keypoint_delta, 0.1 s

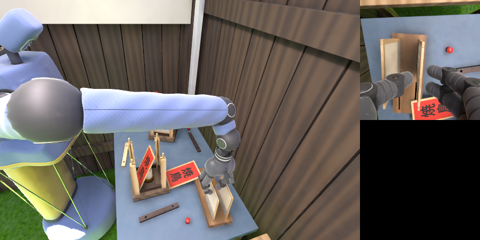R 169 648 424, -1 100 -1, -98 -1 -20, 20, tips 0 -22 177, 15 21 178, -15 21 178. Base. Camera 1626, 3 60 80, 100 -5 0

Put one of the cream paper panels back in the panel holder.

R499508500501500500501500500t500500500i500500500m500499500 B500500500
